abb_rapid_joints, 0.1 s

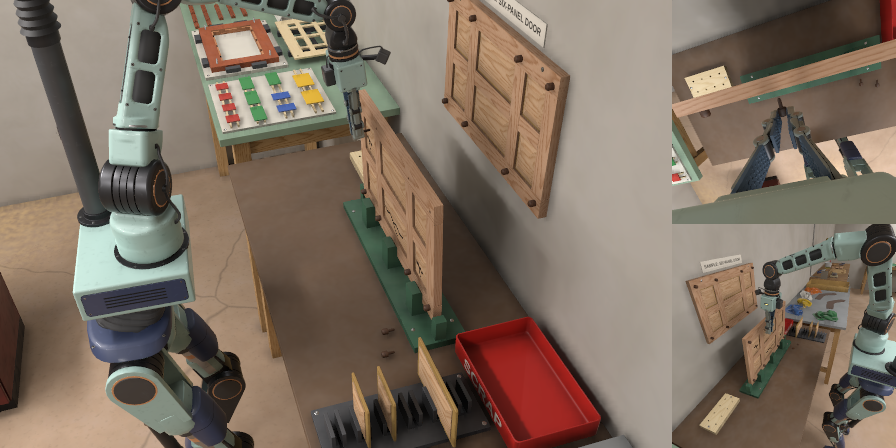R joints -66 28 -59 97 26 63 -2, 502 187 1124, 12 1 -99, 6 -100 -1, 12. Torso joints 409. Base. Camera 198 -1180 1953, 14 77 -62, 98 -21 -5
MoveAbsJ [-66.4,28.0,-58.6,96.5,26.0,63.1,-1.7], vmax, fine, tool0;
g_MoveTo 11.8;
Set_torso [409.0];
Set_base [0.0,0.0,0.0];

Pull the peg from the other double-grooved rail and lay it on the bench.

MoveAbsJ [-66.9,27.6,-58.8,97.2,25.6,62.9,-1.4], vmax, fine, tool0;
g_MoveTo 0.0;
Set_base [0.2,0.0,0.0];
